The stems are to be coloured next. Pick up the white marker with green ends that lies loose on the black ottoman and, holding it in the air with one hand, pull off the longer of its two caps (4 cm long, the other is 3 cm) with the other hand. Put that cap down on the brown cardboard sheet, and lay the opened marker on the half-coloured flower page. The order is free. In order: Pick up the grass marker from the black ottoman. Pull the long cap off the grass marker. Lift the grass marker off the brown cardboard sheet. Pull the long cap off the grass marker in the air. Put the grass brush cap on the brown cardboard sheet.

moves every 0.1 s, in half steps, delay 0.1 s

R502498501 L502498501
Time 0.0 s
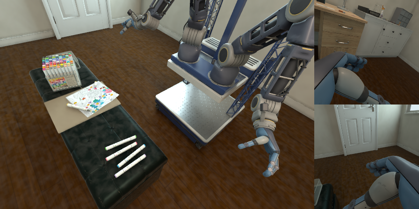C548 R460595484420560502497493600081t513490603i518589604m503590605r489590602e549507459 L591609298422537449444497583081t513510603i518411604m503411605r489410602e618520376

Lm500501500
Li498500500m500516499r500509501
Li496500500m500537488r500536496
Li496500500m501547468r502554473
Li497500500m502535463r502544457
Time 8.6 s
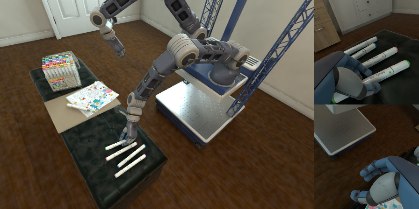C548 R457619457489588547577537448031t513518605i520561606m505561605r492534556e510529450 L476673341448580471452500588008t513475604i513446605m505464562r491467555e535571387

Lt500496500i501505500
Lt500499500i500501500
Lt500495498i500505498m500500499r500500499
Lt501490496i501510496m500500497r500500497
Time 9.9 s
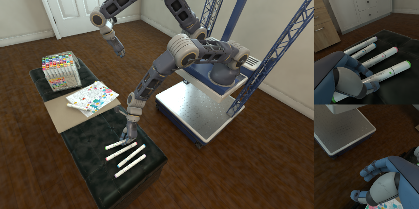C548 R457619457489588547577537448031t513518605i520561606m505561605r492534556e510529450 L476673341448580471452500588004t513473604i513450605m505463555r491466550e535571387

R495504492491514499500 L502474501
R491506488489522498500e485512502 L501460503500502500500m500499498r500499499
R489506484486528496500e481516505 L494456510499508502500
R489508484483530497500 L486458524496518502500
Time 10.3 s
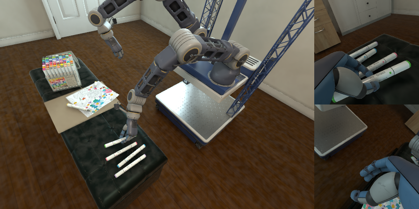C548 R456621455496591542570532436031t513518605i520561606m505561605r492534556e508531451 L476667342447580472453500588004t513473604i513450605m505463553r491465548e536566388

R487510483483530497500 L481468535495526501500
R488508481483532497500 L478478536493528500500t502488496r500499499
R487508483483532497500 L478486536492528502500
R484508484482532494500 L478486536493528503500
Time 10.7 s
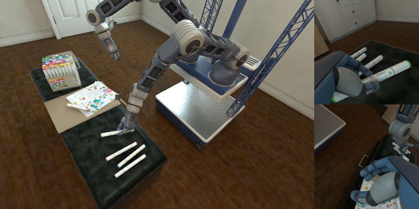C548 R453623451507595529552521418031t513518605i520561606m505561605r492534556e504534454 L471661349442579479471504596004t513473604i513450605m505462553r491464547e537560391

R484510484482532494500 L478486536493528503500
R486510485484532495500 L478486536493528503500
R486510485484530495500 L478486536493528503500
R484508484482530494500 L478486536492528502500
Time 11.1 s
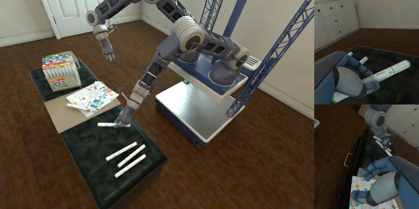C548 R450626446517598514531508405031t513518605i520561606m505561605r492534556e500536458 L466658358437576488492509599004t513472604i513449605m505462553r491464547e537557393

R483508485482532494500 L476486537492528502500
R484510484482532494500 L476488537493528503500
R484510484482532494500e488514509 L478488536493528503500
R483510485484532492500 L478486536493528503500
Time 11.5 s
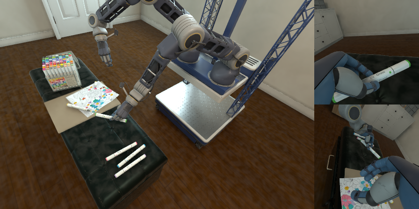C548 R446628442523597496507494400031t513518605i520561606m505561605r492534556e497539462 L461656366434575498513514598004t513472604i513449605m505462553r491464547e537556394

R483510485484530492500 L477486538493528503500
R483510485484530492500 L478486536493528503500
R483510485484530492500 L477486535492528502500
R483510485484532492500 L477486535492530502500
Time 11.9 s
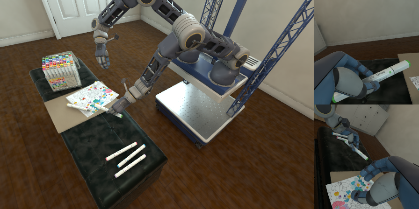C548 R442631438526594478483482403031t513518605i520561606m505561605r492534556e494542465 L455653374433574508534520592004t513472604i513449605m505462553r491464547e537555394

R483512485484532492500 L476486537493530503500
R481512484485530491500 L478488536495528501500
R482512487485530491500 L478488536495528501500
R482510487485532491500 L477486535493528503500
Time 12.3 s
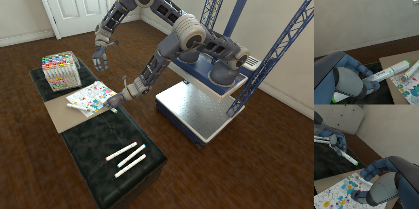C548 R437634434525589461459473413031t513518605i520561606m505561605r492534556e492544468 L450651383435574519553525581004t513472604i513449605m505462553r491464547e538556393

R483510485483532490500 L476486537493528503500
R482512487483530490500 L476486537493528503500
R483512485485530491500 L477486535493528503500
R483510485485530491500 L477486535493528503500
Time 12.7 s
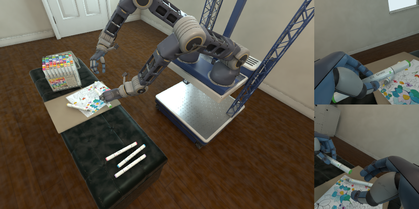C548 R433636430521581445438467429031t513518605i520561606m505561605r492534556e490547470 L444648391439574529568530566004t513472604i513449605m505462553r491464547e538557392

R483512485485530491500 L477486535492528502500
R485512486486532489500 L478486536493526503500
R492516479487528490500e494512487 L483488529496522502500
R503524464490520494500 L489492519497516501500
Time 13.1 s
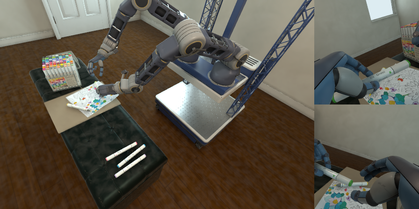C548 R429639426512572432420466450031t513518605i520561606m505561605r492534556e488549471 L440646400445575537580535550004t513472604i513449605m505462553r491464547e538559390

R507528460495512497500 L495494509497508501500
R509524466
R506514474
R505508484
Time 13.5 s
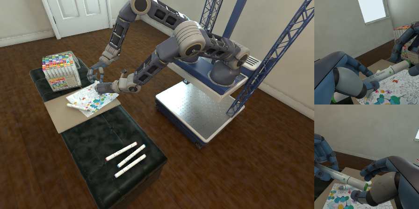C548 R430645418509570429416467457031t513518605i520561606m505561605r492534556e487553467 L438645401446575539582536545004t513472604i513449605m505462553r491464547e538560388

R502504492 L500498500
R502500497
hold
hold
hold
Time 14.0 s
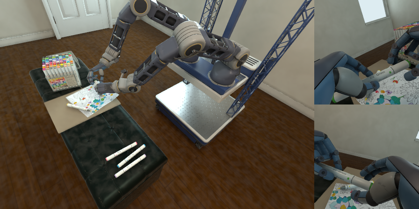C548 R430646416509570429416467457031t513518605i520561606m505561605r492534556e487554465 L438645401446575539582536545004t513472604i513449605m505462553r491464547e538560388

R502494501t500506500i500494500m500495500
hold
R502496501t500506500i500493500m500495500
Rt500505500i500493500m500495500
Rt500505500i500493500m500495500
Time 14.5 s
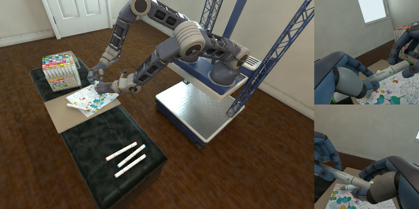C548 R430646417509570429416467457020t513523605i520555606m505556605r492534556e487554465 L438645401446575539582536545004t513472604i513449605m505462553r491464547e538560388

Rt500505500i500493500m500495500
Rt500501500i500498500m500495500
Ri500499499m500494500
Rt500508498i499493498m500497499r500500499
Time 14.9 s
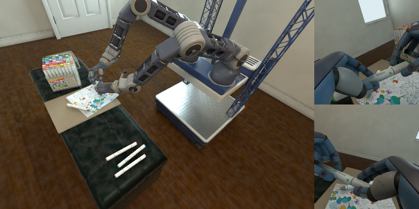C548 R430646417509570429416467457012t513526605i520550607m505551606r492534556e487554465 L438645401446575539582536545004t513472604i513449605m505462553r491464547e538560388

Rt502521493i498488496m500494496r500500498
Rt503530487i497485494m499490493r500500497
Rt503528488m499489494
Ri496485494m499488494r500500498
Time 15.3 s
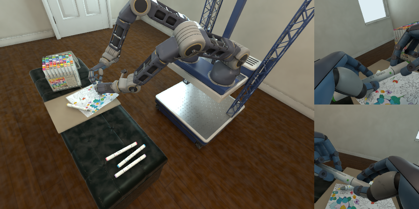C548 R430646417509570429416466457009t513527605i521548606m505550605r492534554e487554465 L438645401446575539582536545004t513472604i513449605m505462553r491464547e538560388

Rt503527488i496484494r500500498
Rt503528487r500500498
Rt504528487i498483493m500487493r500500498
Rt504529486i498482492r500500498 Lt502486495i503514494
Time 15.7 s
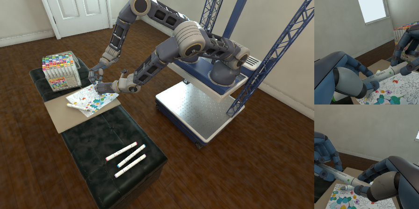C548 R430646417509570429416466457009t512528605i518549606m504550605r492534551e487554465 L438645401446575539582536545004t513472604i513449605m505462553r491464547e538560388

Rm500486493r500500498 Lt503478491i504523489m500500501
R500498504i500481492r500501498 Lt502482493i503519491
R498498508 Lt501489497i501512496m500499500
R495498509 Lt501488496i501513495m500500499
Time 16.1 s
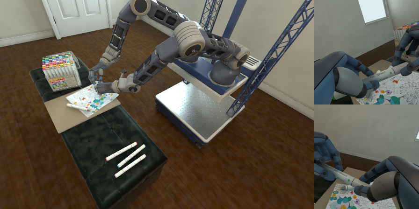C548 R430646417509570429416466457009t512528605i516549606m503549605r492534549e487554465 L438645401446575539582536545003t514472604i514450605m505462553r491464547e538560389

R495498513t502529486i496483492r500501499 Lt501484495i502516494
R494498518 Lt501481493i503518492
R491498523 Lt501478491i504521490
R486498527 Lt500476490i502524488
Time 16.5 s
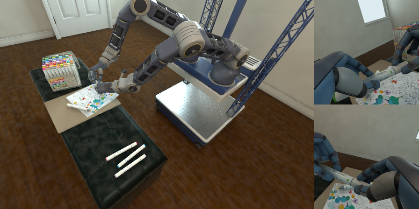C548 R430646418509569429416466457008t513528604i519548606m503550606r492536548e487554466 L438646402447575539582536544003t516472604i515450605m505462552r491464547e538560389

R484496530i499487494m501485491r500501499 Lt501479489i501519489
R485496528t504520489i499489495m501492495 Lt503481490
R488498528t501493503i502503501m502506504r500500501 Lt500503503i498495504m500501510r500502509
R494498518t500496503i502499501m502503504r500497509 Lt501502503
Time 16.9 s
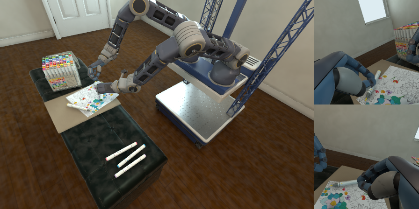C548 R426646425509570429416467457000t512539601i518543604m504541601r492536547e486555470 L438645401446575539582536545000t511464602i515458602m505462552r491464547e538560388

Rt500498503m501501503 Lt501500502i499499502
Ri501497500m500497501 Lt501497500i500504499r500500502
R500494500 Lt501493498i501508497
R497484505t500497501i500504501m500504501 Lt501500499i501501499
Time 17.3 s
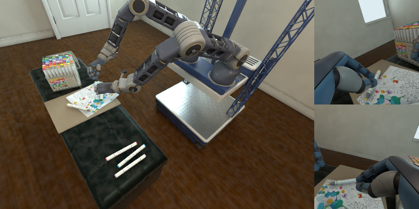C548 R425646427509570429416467457000t513535604i520543605m506544605r492533555e485556471 L438645401446575539582536545000t512465604i514455606m505463562r491466556e538560388

R494472510t500488500i501512501m500513500 Lt500511500i499490500
R487450518t500484500i500516501m500517500 Lt501517500i499484500
R482430522t500486499i500515499 L502498501t500515500i499485500
R480422525i499508499 L498502508500502496500t500509500i499491500
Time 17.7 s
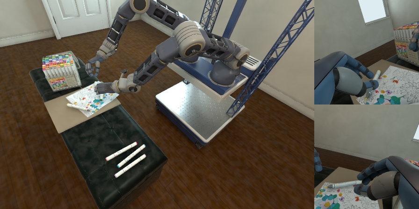C548 R423639429509570429416466457015t513526605i521553606m505554606r492533556e487552472 L438645401446575539582536545005t513473604i513448605m505463562r491466555e538560388

R481428524 L493508519499506490500
R485446517 L489514533499512483500
R491466511 L484522546498518476500
R497484505 L482526554499520471500
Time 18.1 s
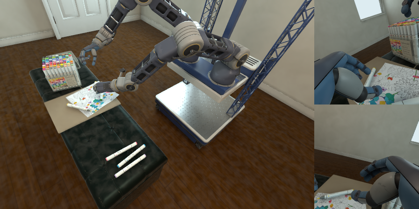C548 R419625434509570429416467457030t513518604i520561605m505560606r492533556e491544474 L437648406454579541587529540018t513482604i513439605m505463562r491466555e537561390

L481526556497520470500
L480526553496520472500
L483522548498518476500
L489516533500512481500
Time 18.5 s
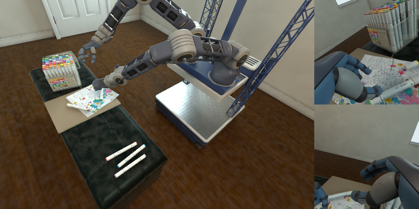C548 R419623434509570429416467457030t513518604i520561605m505561606r492533556e491543475 L433654418480587544596510526019t513482604i513439605m505463562r491466555e533570391

R502496501 L495508520500506488500
L498502511
L501500503500502500500
L500498500
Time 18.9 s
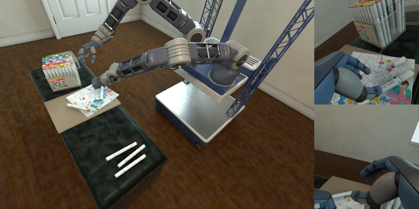C548 R419623434509570429416467457030t513518604i520561605m505561606r492533556e491543475 L432657423491589545598500520019t513482604i513439605m505463562r491466555e531577392

hold
L502498501
L502506504498500499500
L500516507496500500500
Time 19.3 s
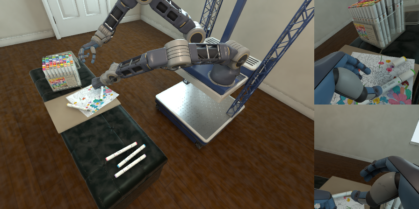C548 R419623435509570429416467457030t513518604i520561605m505561606r492533556e491543475 L431657423491589545598500519019t513482604i513439605m505463562r491466555e531577391

L499530513493500500500
L498540515493500500500
L498540511496502500500
L500536507
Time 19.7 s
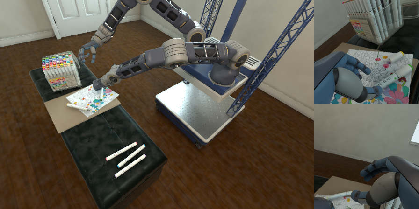C548 R419623434509570429416467457030t513518604i520561605m505561606r492533556e491543475 L431664425492591541598500519019t513482604i513439605m505463562r491466555e529579396

L501528503498500499500
L502520501
L502512501
L502506501
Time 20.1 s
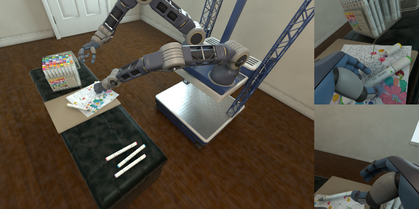C548 R419623435509570429416467457030t513518604i520561605m505561606r492533556e491543475 L431671426493591540598500518019t513482604i513439605m505463562r491466555e527585398

hold
hold
L501498498t500499500i500501500
L501500498t500495500i500504500
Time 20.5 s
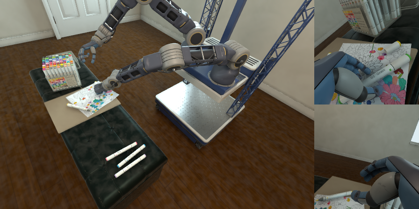C548 R419623435509570429416467457030t513518604i520561605m505561606r492533556e491543475 L431672426493591540598500518019t513482604i513439605m505463562r491466555e527585398

hold
Lt500495500i500504500
Lt500496500i500504500
Lt500496500i500504500
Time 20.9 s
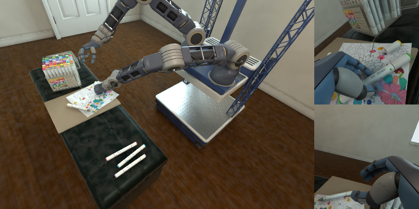C548 R419623434509570429416467457030t513518604i520561605m505561606r492533556e491543475 L431673426493591540598500518011t513477604i513443605m505463562r491466555e527586398

Lt500497500i500505500
Lt500496500i501505500
Lt500496500i501505500
Lt500499500i500501500
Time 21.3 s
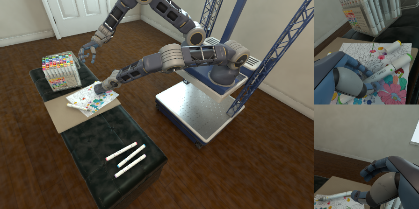C548 R419623434509570429416467457030t513518604i520561605m505561606r492533556e491543475 L431672426493591540598500518006t513474605i513448606m505463562r491466555e527586398

Lt500495498i500506498m500500499r500500499
Lt501490497i502510496m500500497r500500497
Lt501488496i502512496
Li502511496m500500497
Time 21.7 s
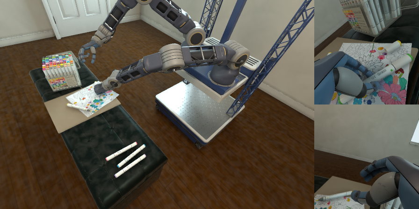C548 R419623434509570429416467457030t513518604i520561605m505561606r492533556e491543475 L431672426493591540598500518004t513473604i514450605m505463560r491466554e527586398

Lt501487496i501512496m500500497r500500498
Lr500500498
Lm500500497r500500498
hold
L502490501m500500498r500499498
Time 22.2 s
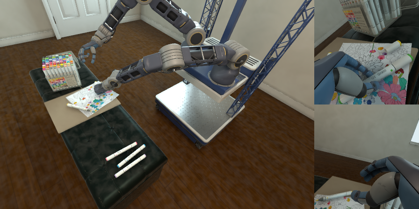C548 R419623434509570429416467457030t513518604i520561605m505561606r492533556e491543475 L431672426493591540598500518004t513473604i513450605m506463556r491466551e527586398

L502478501m500500498
L500456496498498503500
L503442488498498508500m500499498r500499498
L506440471496494519500
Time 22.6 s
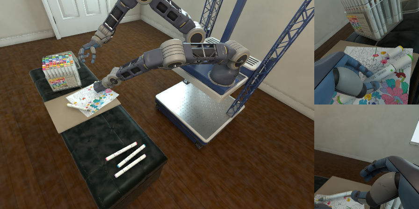C548 R419623434509570429416467457030t513518604i520561605m505561606r492533556e491543475 L431666425490592539598502519004t513473604i513450605m506463554r491465549e528581398

R503500499 L509450450493490528500
R503504495 L511454443490490532500
R507510488501502498500 L511458439490490532500
R512520479502506497500 L509460438489488533500
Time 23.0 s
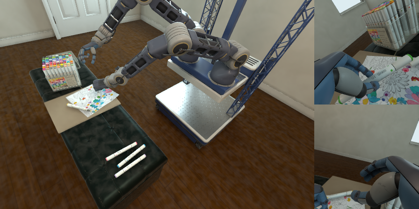C548 R419624434509570429416467457030t513518604i520561605m505561606r492533556e491544475 L432655414469589533594523525004t513473604i513450605m506462553r491464547e530566400

R516530470502508497500 L508462440489488533500
R516536465503508495500 L509464442490488532500
R517538464501506494500 L508466447491490530500e503494499
R516536465501506494500 L506474462494492522500
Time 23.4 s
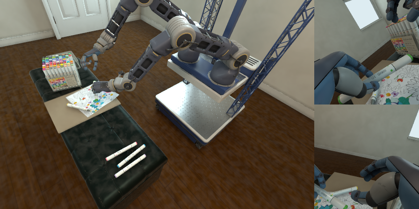C548 R422631427507571430413471461030t513518604i520561605m505561606r492533556e491545471 L433647400446581523583547530004t513473604i513450605m506462553r491464547e531560402

R515532467503506495500 L504484477496494514500
R514526469501504498500 L503492490
R509522473501504498500 L502496497499500502500
R508518475
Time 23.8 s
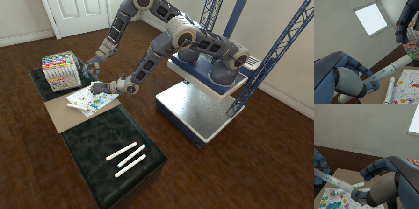C548 R425639420507571430410474465030t513518604i520561605m505561606r492533556e490548466 L433644396438576519577555532004t513473604i513450605m506462553r491464547e532560402

R507516476 L502498501
R507514481
R506510482
R505508484
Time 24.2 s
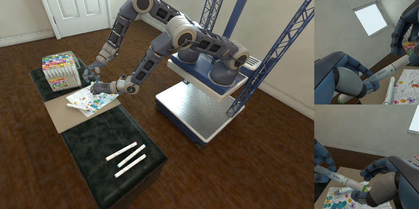C548 R426643415507571430410475465030t513518604i520561605m505561606r492533556e489550463 L433644396438576519577555531004t513473604i513450605m506462553r491464547e532560402

R504508486
R502506489
R502502492
hold
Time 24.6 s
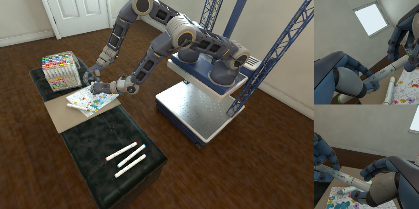C548 R426645412507571430410475465030t513518604i520561605m505561606r492533556e489552461 L433644396438576519577555531004t513473604i513450605m506462553r491464547e532560402

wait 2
Rt500505501i500495500m500494500
R502498501
Rt500505500i500495500m500494500
Rt500506500i500494500m500494500
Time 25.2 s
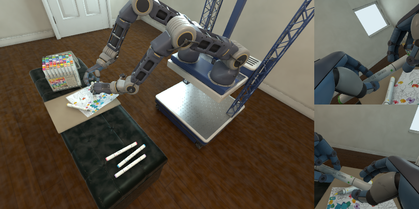C548 R427645412507571430410474465024t513521605i520557605m505556606r492533556e489552461 L433644396438576519577555531004t513473604i513450605m506462553r491464547e532560402

Rt500506500i500494500m500494500
Rt500505500i500494500m500494500
Rt500501499i500494499m500498499
R502496501t500501499i500495500m500499499
